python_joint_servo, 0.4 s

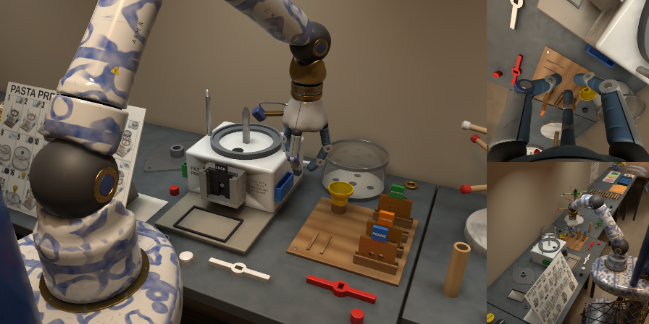R joints 12 32 -31 102 21 52 -38, 434 -265 173, -1 2 -100, 97 -24 -1, 23, tips 0 -19 147, 17 10 147, -17 10 146. Torso joints 571. Base. Camera -427 -347 654, 85 20 -48, 22 -97 -2
arm.servo_j([0.213, 0.559, -0.537, 1.783, 0.362, 0.915, -0.667])
arm.gripper.move(0.023)
arm.move_thumb(0.000, -0.019, 0.147)
arm.move_index(0.017, 0.010, 0.147)
arm.move_middle(-0.017, 0.010, 0.146)
torso.move(0.571)
base.move(0.000, 0.000, 0.000)

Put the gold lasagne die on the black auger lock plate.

arm.servo_j([0.447, 0.689, -0.514, 1.580, 0.391, 0.986, -0.841])
arm.move_thumb(0.000, -0.019, 0.146)
